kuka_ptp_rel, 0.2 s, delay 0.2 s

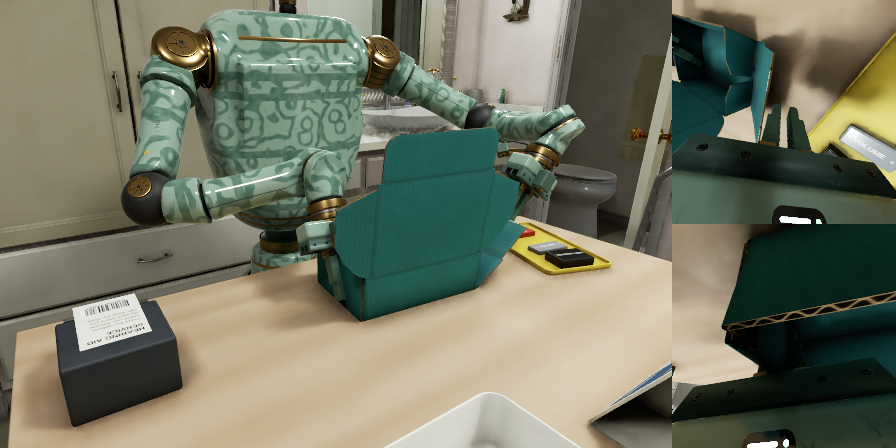R joints 45 26 -63 110 53 -114 104, 491 -110 25, 51 -6 -86, 5 100 -4, 10. L joints 49 51 -40 89 125 -102 52, 491 270 87, -4 -56 -83, 4 83 -56, 10. Torso joints 308. Base. Camera 1047 -460 372, -81 49 -33, 51 86 0

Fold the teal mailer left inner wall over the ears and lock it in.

R: GRIP(5.1)
L: PTP_REL {A1 0.46, A2 -0.31, A3 0.20, A4 1.33, A5 1.51, A6 0.60, A7 1.19}
L: GRIP(11.0)
